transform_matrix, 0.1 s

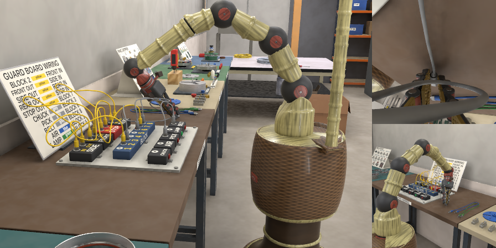R 514 -197 893, -63 -19 -76, 57 -77 -28, 12. Base. Camera 851 1497 1322, -22 -94 -27, -97 23 1
matrix: 0.532 0.570 -0.626 0.514 0.604 -0.774 -0.191 -0.197 -0.593 -0.277 -0.756 0.893; gripper: 0.012
base: 0.000 0.000 0.000

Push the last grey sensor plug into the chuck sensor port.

matrix: 0.531 0.572 -0.626 0.538 0.603 -0.773 -0.195 -0.242 -0.595 -0.274 -0.755 0.911; gripper: 0.000
